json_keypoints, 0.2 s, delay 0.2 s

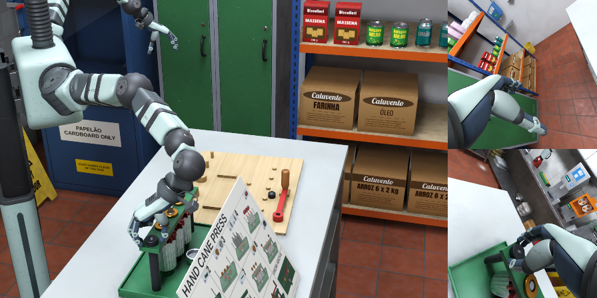R 162 -734 161, 0 0 -100, -97 25 0, 37, tips 12 15 104, 20 64 106, 5 64 105, -8 34 55. L 489 274 247, 0 0 -100, -100 0 0, 81, tips 13 10 103, 18 -89 104, 3 -89 105, -11 -90 102. Base. Camera -87 -1901 1013, 31 83 -47, 93 -36 -3
{"right": {"points": [162.6, -733.7, 280.9, 189.8, -741.2, 160.9, 135.0, -727.1, 160.9], "thumb": [12.4, 14.8, 104.1], "index": [19.6, 64.0, 105.6], "middle": [5.1, 63.8, 104.8], "ring": [-8.2, 33.7, 55.1]}, "left": {"points": [489.4, 273.7, 366.8, 438.9, 273.9, 246.9, 539.5, 273.8, 246.8], "thumb": [12.6, 10.3, 103.3], "index": [17.7, -89.0, 104.3], "middle": [3.4, -89.5, 105.3], "ring": [-10.6, -90.1, 102.1]}, "base": [0.0, 0.0, 0.000]}

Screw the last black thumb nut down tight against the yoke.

{"right": {"points": [163.2, -731.2, 281.3, 187.0, -717.4, 161.1, 139.4, -748.0, 161.5], "thumb": [12.5, 14.4, 104.1], "index": [19.6, 64.1, 105.6], "middle": [5.1, 63.8, 104.7], "ring": [-8.2, 33.8, 55.3]}, "left": {"points": [489.9, 275.0, 366.3, 439.4, 275.1, 246.4, 540.0, 275.1, 246.2]}, "base": [0.1, 0.1, 0.000]}
